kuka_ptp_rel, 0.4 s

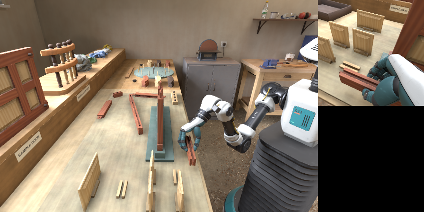R joints 53 -3 106 0 -102 39, 636 -185 88, 26 42 -87, 88 -48 3, 20, tips 16 29 124, 21 64 125, 4 64 125, -12 63 122, -28 62 109. Torso joints 211. Base. Camera 1083 265 598, -48 -76 -44, -85 53 1

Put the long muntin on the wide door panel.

PTP_REL {A1 3.22, A2 18.96, A3 3.45, A4 24.58, A5 -7.06, A6 2.29}
GRIP(4.9)
